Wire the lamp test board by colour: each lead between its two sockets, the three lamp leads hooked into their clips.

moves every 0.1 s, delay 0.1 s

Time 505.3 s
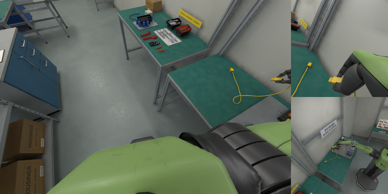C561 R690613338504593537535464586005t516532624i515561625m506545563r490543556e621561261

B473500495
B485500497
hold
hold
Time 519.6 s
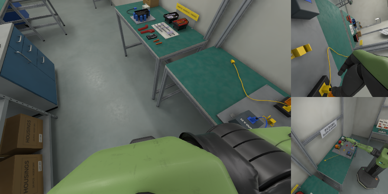C561 R694616295541585532438501578019t515523624i515571625m507543574r490540566e622568256

R493484498483500505500
R493487500483501503500
R495489501484501502500e499490513
R496493501489501501500
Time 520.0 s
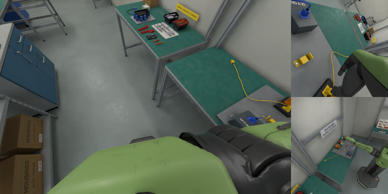C561 R691611294537592511438516577018t515524624i515571625m507543574r490540566e621562260

hold
hold
hold
R508501510506503496500
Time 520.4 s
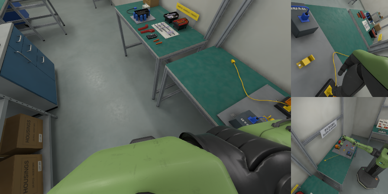C561 R691609293537593507438519576018t515524624i515571625m507543574r490540566e621561262

R516501521512506493500
R520501527515508491500
R519500527515508492500
R518498527515509492500
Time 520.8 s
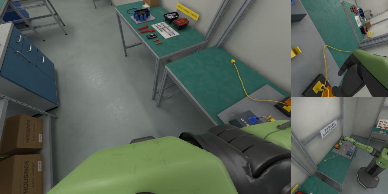C561 R697610302546587517446512584018t515524624i515571625m507543574r490540566e621561261

R517497527514509493500
R516496528514510494500
R514495529515511496500
R510496528515512499500
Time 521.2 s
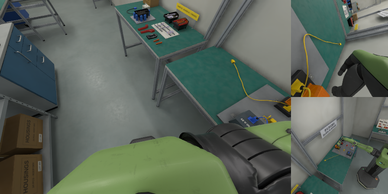C561 R705608315557577528461496592018t515524624i515571625m507543574r490540566e621562262

R507497527514512502500
R503498526512512505500
R499498526511512508500
R496500523509511510500
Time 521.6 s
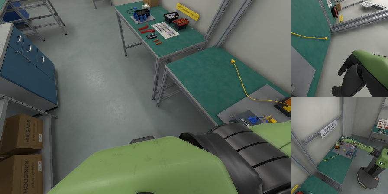C561 R706607326557576531478477595018t515524624i515571625m507543574r490540566e621562262

R494501520508510512500
R491501517507510514500
R490500516507509515500
R488501514506508515500
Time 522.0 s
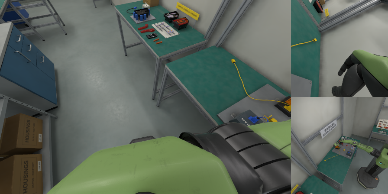C561 R703608334547582532497465594018t515524624i515571625m507543574r490540566e621561263

R487506510505507516500
R488507509504507516500
R487509507504506517500
R485510506503506517500
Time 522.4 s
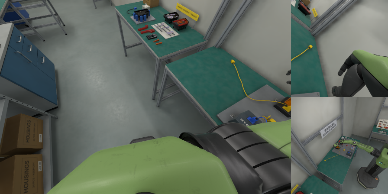C561 R697611338530589534515461591018t515524624i515571625m507543574r490540566e621561263

R484510505503505517500
R483509505504505517500
R482512504504505518500
R483514503503505518500
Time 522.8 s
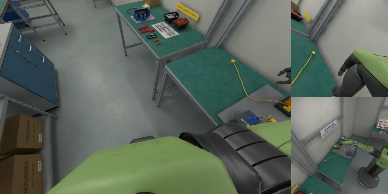C561 R690615340510592537532462587018t515524624i515571625m507543574r490540566e621562262

R483515502503505516500
R489510502502503510500
R495502501501501504500
R499501499
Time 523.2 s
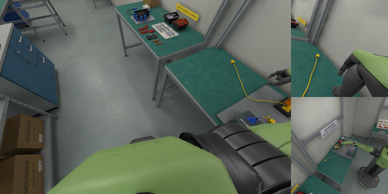C561 R684620341497592539541465584018t515524624i515571625m507543574r490540566e621563261

hold
hold
hold
R500497500
R500491500e500492500
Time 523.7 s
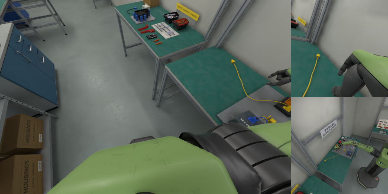C561 R685619341497592539541465584018t515524624i515571625m507543574r490540566e621563262

R500482500e500483500
R499476500e500476500
R499475499e500476500
R499480499e500479500
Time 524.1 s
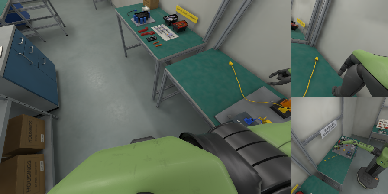C561 R685618341497592539541465584018t515524624i515571625m507543574r490540566e621563262

R499489500e500488500
hold
R500500500
hold
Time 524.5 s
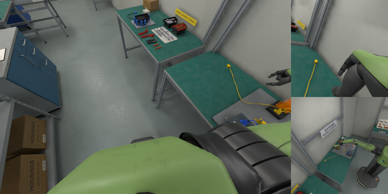C561 R685619341497592539541466584018t515524624i515571625m507543574r490540566e621563261

hold
hold
B504500497
B514500490
B528500480
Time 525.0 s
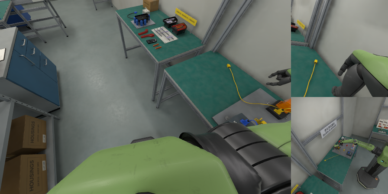C561 R685619341497592539541465584018t515524624i515571625m507543574r490540566e621563263

R500501502 B541499471
R500501502 B552498463
B560498458
B565497455
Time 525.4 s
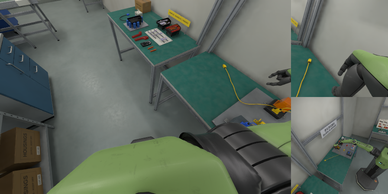C561 R685619340497592539541465584018t515524624i515571625m507543574r490540566e621563263

B566497454
R500500500 B564497455
B558498461
B549498466
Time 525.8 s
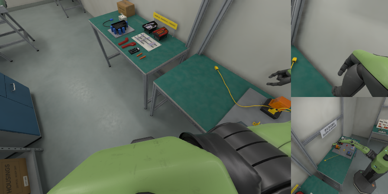C561 R685619340497592539541465584018t515524624i515571625m507543574r490540566e621563262

B538499473
R500499499 B525499483
R499499500
hold
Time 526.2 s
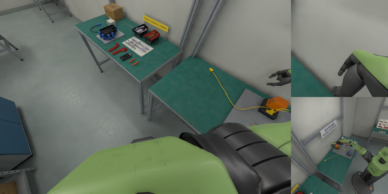C561 R685619340497592539541466584018t515524624i515571625m507543574r490540566e621563261

hold
hold
hold
hold
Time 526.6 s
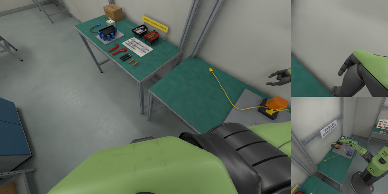C561 R685619341497592539541465584018t515524624i515571625m507543574r490540566e621563262

hold
hold
R492505507503503506500
R483511515506507512500
